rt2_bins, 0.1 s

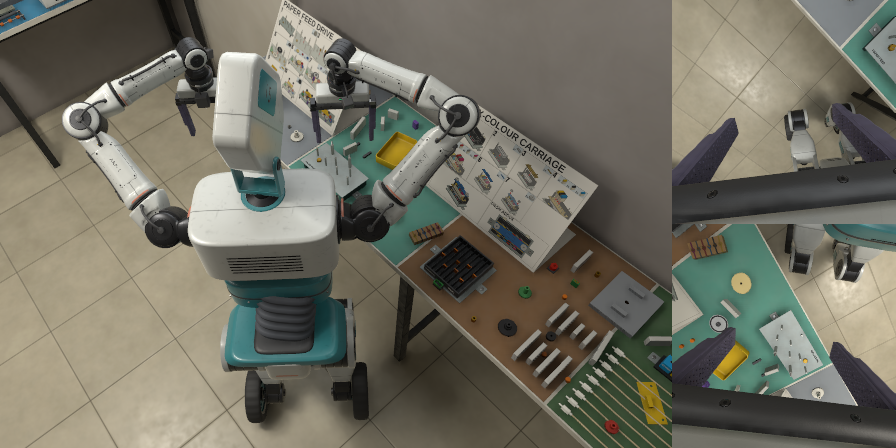R 321 -189 1097, 0 0 -100, 0 100 0, 128. L 405 173 1063, 0 0 -100, 0 -100 0, 128. Base. Camera -689 -211 2150, 57 4 -82, -1 -100 -6

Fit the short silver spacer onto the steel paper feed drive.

0 128 128 128 128 128 128 0 128 128 128 128 128 128 0 128 128 118
